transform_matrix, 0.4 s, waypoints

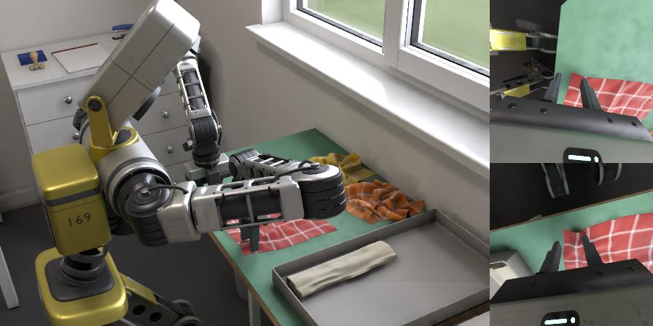R 295 -87 29, 0 1 -100, 1 100 1, 40. L 280 107 33, 2 1 -100, 100 -4 2, 36. Base. Camera -151 -1078 875, 35 79 -50, 90 -44 -5
right matrix: -1.000 0.011 -0.002 0.295 0.011 1.000 0.006 -0.087 0.002 0.006 -1.000 0.029; gripper: 0.040
left matrix: 0.042 0.999 0.021 0.280 0.999 -0.043 0.014 0.107 0.014 0.020 -1.000 0.033; gripper: 0.036
base: 0.000 0.000 0.000

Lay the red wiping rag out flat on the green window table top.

right matrix: -1.000 0.010 -0.004 0.295 0.009 1.000 0.002 -0.087 0.004 0.001 -1.000 0.046
left matrix: 0.007 1.000 0.006 0.283 1.000 -0.007 -0.005 0.108 -0.005 0.006 -1.000 0.047; gripper: 0.035
